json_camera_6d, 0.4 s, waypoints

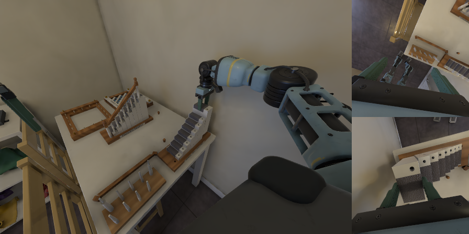R 157 -64 681, 1 80 60, -70 43 -57, 55. L -320 47 196, 0 79 61, 54 -51 66, 110. Base. Head -29 38. Camera 609, 0 -79 -62
{"right": {"position": [0.157, -0.064, 0.681], "rotation": [0.717, 0.412, -0.562, -0.697, 0.434, -0.570], "gripper": 0.055}, "left": {"position": [-0.320, 0.047, 0.196], "rotation": [-0.840, -0.333, 0.429, 0.543, -0.513, 0.665], "gripper": 0.110}, "base": [0.000, 0.000, 0.000], "head": [-0.512, 0.663]}

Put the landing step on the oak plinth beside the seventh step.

{"right": {"position": [0.156, -0.059, 0.681], "rotation": [0.716, 0.419, -0.558, -0.698, 0.440, -0.565], "gripper": 0.045}, "left": {"position": [-0.320, 0.047, 0.195], "rotation": [-0.840, -0.334, 0.429, 0.543, -0.514, 0.664], "gripper": 0.110}, "base": [0.000, 0.000, 0.000], "head": [-0.521, 0.663]}
